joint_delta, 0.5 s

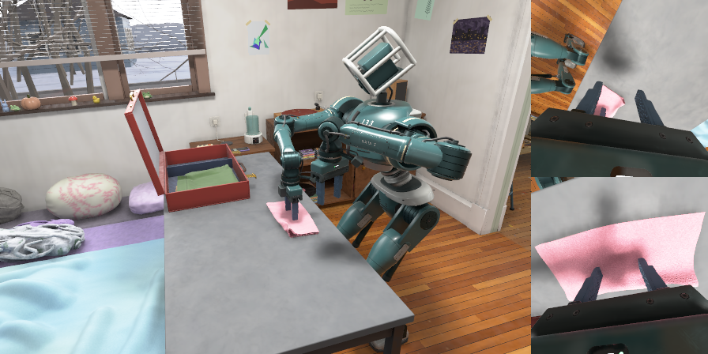R joints 90 -2 -98 77 -88 83 -101, 435 89 30, 0 -1 -100, 1 100 -1, 64. L joints 119 67 -102 112 106 -100 -25, 394 313 193, 0 0 -100, 94 34 0, 59. Torso joints 285. Base. Camera 807 1139 666, -24 -88 -40, -96 28 -5

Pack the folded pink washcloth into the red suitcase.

R486498490494490487497500 L500500500499500500499500 B500500500
